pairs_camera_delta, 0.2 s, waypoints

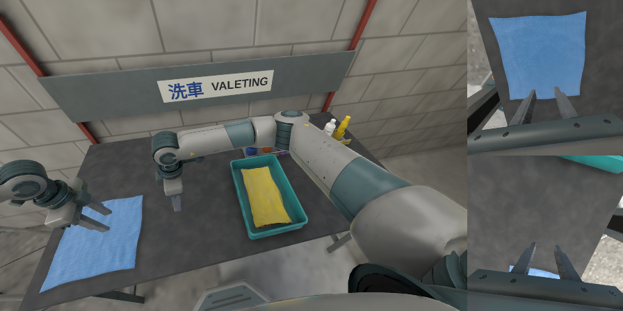R -202 162 642, -13 70 71, 31 70 -64, 48. L -425 214 593, 14 62 77, -31 -71 63, 48. Base. Head -12 48. Camera 684, 0 -67 -74

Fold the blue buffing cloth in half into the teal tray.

R: position x=-58 y=+21 z=-8 rotation rx=+0.4 ry=-0.8 rz=-0.3 | L: position x=-60 y=+17 z=-4 rotation rx=+0.0 ry=-0.5 rz=-0.1 | base forward=+0 left=+0 turn_left=+0.0
